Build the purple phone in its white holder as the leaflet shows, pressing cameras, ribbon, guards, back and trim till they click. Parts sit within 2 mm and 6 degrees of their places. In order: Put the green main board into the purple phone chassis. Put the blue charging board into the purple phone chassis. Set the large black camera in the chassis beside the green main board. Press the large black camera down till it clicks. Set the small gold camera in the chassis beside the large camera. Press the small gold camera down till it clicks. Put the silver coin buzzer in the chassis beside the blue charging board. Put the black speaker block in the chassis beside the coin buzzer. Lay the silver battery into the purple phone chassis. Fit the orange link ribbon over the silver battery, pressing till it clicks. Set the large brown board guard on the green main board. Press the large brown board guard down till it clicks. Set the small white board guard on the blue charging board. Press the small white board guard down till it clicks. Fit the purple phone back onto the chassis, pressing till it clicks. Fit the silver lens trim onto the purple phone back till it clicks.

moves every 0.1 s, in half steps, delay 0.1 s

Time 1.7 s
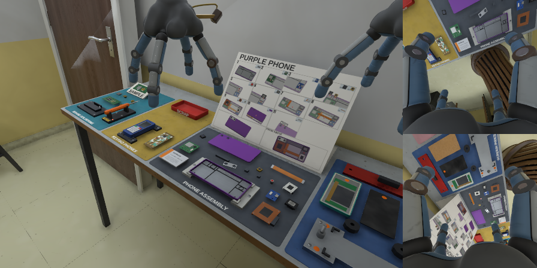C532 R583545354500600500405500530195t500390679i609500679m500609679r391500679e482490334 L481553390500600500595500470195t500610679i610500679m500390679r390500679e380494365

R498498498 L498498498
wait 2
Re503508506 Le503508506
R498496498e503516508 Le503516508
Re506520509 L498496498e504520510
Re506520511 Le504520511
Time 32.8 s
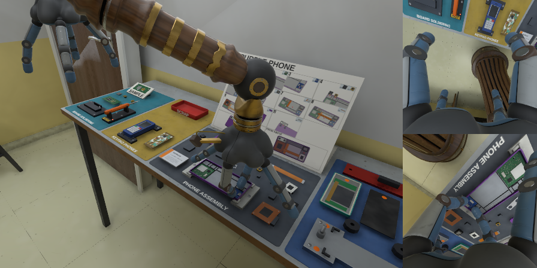C532 R522611362500600500565500576020t500480679i643500660m500520679r354500658e433489350 L407553420500600500594500535195t500610679i610500679m500390679r390500679e330520361

Ri505500496
hold
Ri503500497
hold
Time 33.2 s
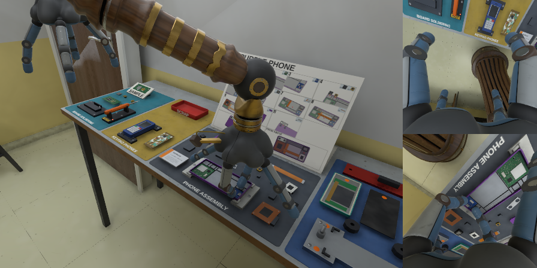C532 R522611362500600500565500576021t500480679i646500657m500520679r354500657e433489350 L407553420500600500594500535195t500610679i610500679m500390679r390500679e330520361

R502498498
R502492498
R500486498
R500482498
R502484498
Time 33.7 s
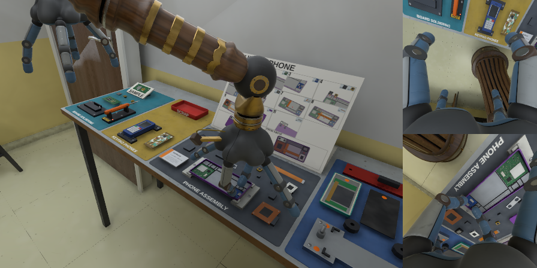C532 R522610362500600500565500576021t500480679i646500657m500520679r354500657e432488350 L407553420500600500594500535195t500610679i610500679m500390679r390500679e330520361

R502490498
hold
R502500498500498500500
R502500498
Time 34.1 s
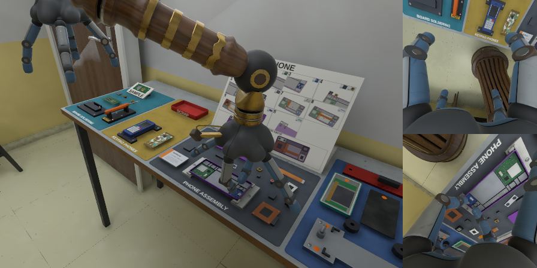C532 R522607362500600500565500576021t500480679i646500657m500520679r354500657e432487351 L407553420500600500594500535195t500610679i610500679m500390679r390500679e330520361

Rt500499500m500501500
Rt500487505m500513505
Rt500458509m500542509
Rt500440506m500569504
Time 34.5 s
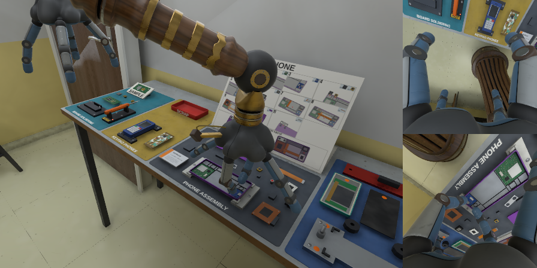C532 R522608362500600500564500577028t500476680i646500657m500524680r354500657e432487350 L407553420500600500594500535195t500610679i610500679m500390679r390500679e330520361

Rt500436497m500572495
Rt500452491m500550491
Rm500524493
hold
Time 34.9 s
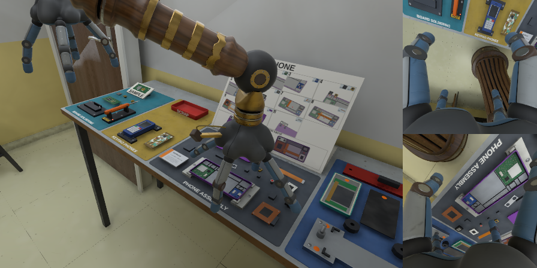C532 R522608362500600500564500577181t500400683i646500657m500601682r354500657e432487350 L407553420500600500594500535195t500610679i610500679m500390679r390500679e330520361

hold
hold
hold
R499500506500502500500t500507500m500498500
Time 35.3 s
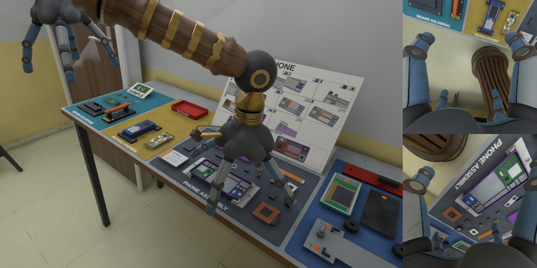C532 R522608362500600500564500577195t500390679i646500657m500609679r354500657e432487350 L407553420500600500594500535195t500610679i610500679m500390679r390500679e330520361

R497500515t500512500m500492500
R496500521500504500500t500512500m500489500
R494500523t500509500m500489500
R490500534500504500500t500506500m500490499
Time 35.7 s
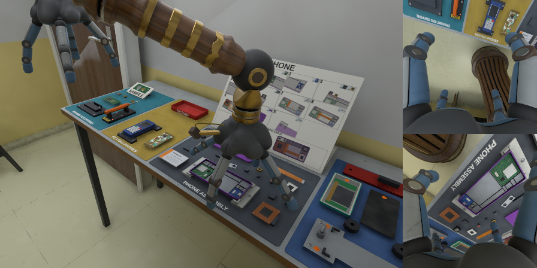C532 R521608365500600500565500576180t500402679i646500657m500601679r354500657e432486351 L407553420500600500594500535195t500610679i610500679m500390679r390500679e330520361

R489500543502506500500t500504500m500490500
R487500551502508500500t500505500m500489500
R487502551500508500500t500506500m500488500e510478521
R485502553500506500500t500507500m500489500e512478522
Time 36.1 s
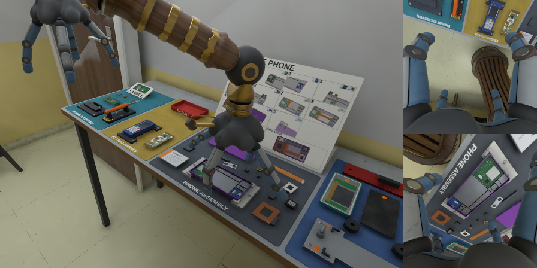C532 R518608375500600500569500573159t500409679i646500657m500588679r354500657e432483354 L407553420500600500594500535195t500610679i610500679m500390679r390500679e330520361

R486502557500506500500t500508500m500489500
R484502558500508500500t500508500m500488500
R483502556502508500500t500508500m500488500
R483500556502508500500t500508500m500488500
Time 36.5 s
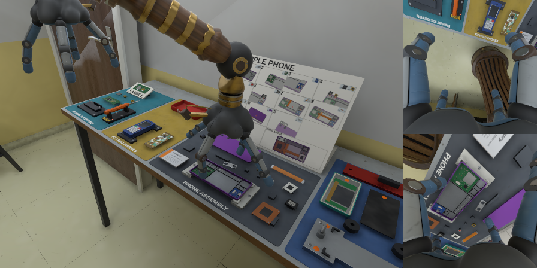C532 R515609387500600499573501569135t500419679i646500657m500573679r354500657e434479358 L407553420500600500594500535195t500610679i610500679m500390679r390500679e330520361

R486500557502508500500t500508500m500488500
R486500559502508500500t500507500m500488500
R484502558500508500500t500510500m500488500e520490519
R484502558500508500500t500512500m500487500
